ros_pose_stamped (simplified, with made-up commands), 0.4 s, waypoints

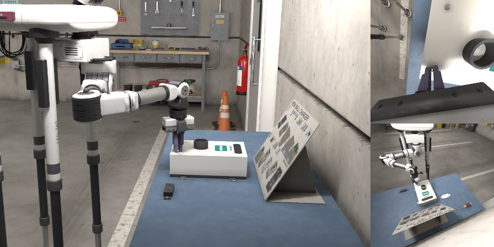R 573 -39 101, 1 1 -100, 79 61 1, 8. Base. Camera 1007 -1516 584, -26 94 -24, 96 27 1
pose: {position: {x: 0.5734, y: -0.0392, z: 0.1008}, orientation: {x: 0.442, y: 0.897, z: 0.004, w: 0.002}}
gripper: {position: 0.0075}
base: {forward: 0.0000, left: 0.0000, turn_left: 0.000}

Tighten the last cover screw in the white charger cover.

pose: {position: {x: 0.5723, y: -0.0391, z: 0.1018}, orientation: {x: 0.788, y: 0.616, z: 0.003, w: -0.002}}
gripper: {position: 0.0225}
